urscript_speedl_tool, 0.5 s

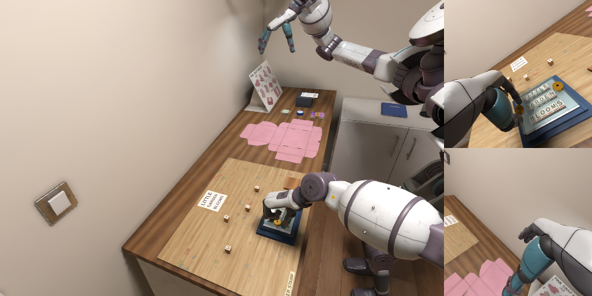R 239 269 1203, 0 100 0, -98 0 18, 119, tips 21 -14 152, 30 130 154, 6 130 155. L 141 707 563, 0 100 0, 91 0 -42, 12, tips 15 -35 153, 29 -81 155, 9 -55 88. Base. Camera 1644, -5 56 83, 100 8 0

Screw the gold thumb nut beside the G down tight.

speedl(in_tool([0.000, 0.000, 0.000, 0.00, 0.00, 0.00]), a=5) # right
rq_move(0) # right
set_thumb([0.000, 0.000, 0.000]) # right
set_index([0.000, 0.000, 0.000]) # right
set_middle([0.000, 0.000, 0.000]) # right
speedl(in_tool([0.000, 0.000, 0.000, 0.00, 0.00, 0.00]), a=5) # left
rq_move(255) # left
set_thumb([0.001, -0.025, -0.003]) # left
set_index([0.001, 0.027, -0.004]) # left
set_middle([0.000, 0.000, 0.000]) # left
set_base([0.000, 0.000, 0.000])
